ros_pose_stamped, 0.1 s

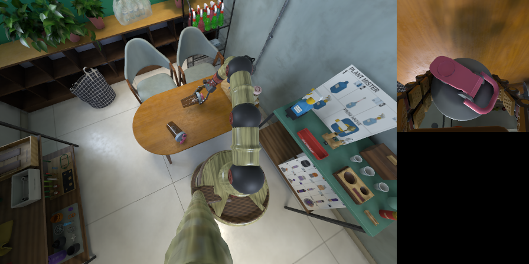R 707 107 103, -16 65 -74, -97 -25 0, 95. Camera 37 185 1058, 35 -4 -93, -11 -99 0
pose: {position: {x: 0.7067, y: 0.1069, z: 0.1034}, orientation: {x: -0.737, y: 0.573, z: 0.284, w: 0.221}}
gripper: {position: 0.0947}

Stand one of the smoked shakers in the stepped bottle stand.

pose: {position: {x: 0.7071, y: 0.1004, z: 0.1083}, orientation: {x: -0.740, y: 0.569, z: 0.276, w: 0.230}}
gripper: {position: 0.0856}
